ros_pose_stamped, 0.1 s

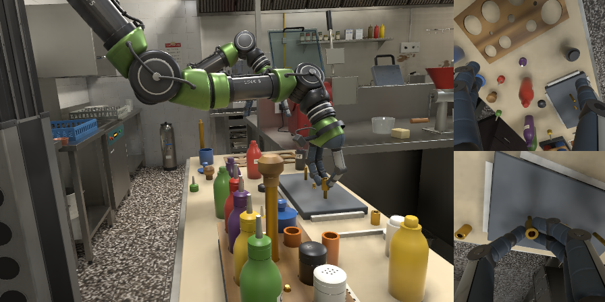R 667 -171 982, 6 9 -99, -37 93 6, 6, tips 0 -12 144, 12 12 146, -12 11 146. L 609 198 1108, 0 0 -100, 83 -56 0, 126, tips 0 75 145, 12 -74 147, -12 -74 147. Base. Camera 366 -873 1238, 9 97 -23, 99 -11 -5
right_pose: {position: {x: 0.6666, y: -0.1707, z: 0.9824}, orientation: {x: -0.186, y: 0.981, z: 0.037, w: 0.037}}
right_gripper: {position: 0.0064}
right_thumb: {thumb_x: 0.0000, thumb_y: -0.0120, thumb_z: 0.1443}
right_index: {index_x: 0.0115, index_y: 0.0119, index_z: 0.1459}
right_middle: {middle_x: -0.0115, middle_y: 0.0112, middle_z: 0.1458}
left_pose: {position: {x: 0.6090, y: 0.1983, z: 1.1076}, orientation: {x: 0.884, y: 0.468, z: 0.000, w: 0.000}}
left_gripper: {position: 0.1261}
left_thumb: {thumb_x: 0.0000, thumb_y: 0.0752, thumb_z: 0.1454}
left_index: {index_x: 0.0115, index_y: -0.0741, index_z: 0.1465}
left_middle: {middle_x: -0.0115, middle_y: -0.0741, middle_z: 0.1465}
base: {forward: 0.0000, left: 0.0000, turn_left: 0.000}

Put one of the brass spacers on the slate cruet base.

right_pose: {position: {x: 0.6660, y: -0.1715, z: 0.9624}, orientation: {x: -0.186, y: 0.981, z: 0.037, w: 0.036}}
right_gripper: {position: 0.0000}
right_thumb: {thumb_x: 0.0000, thumb_y: -0.0039, thumb_z: 0.1410}
right_index: {index_x: 0.0115, index_y: 0.0052, index_z: 0.1432}
right_middle: {middle_x: -0.0115, middle_y: 0.0048, middle_z: 0.1438}
left_pose: {position: {x: 0.6091, y: 0.1981, z: 1.1076}, orientation: {x: 0.884, y: 0.467, z: 0.001, w: 0.000}}
base: {forward: 0.0000, left: -0.0001, turn_left: 0.000}
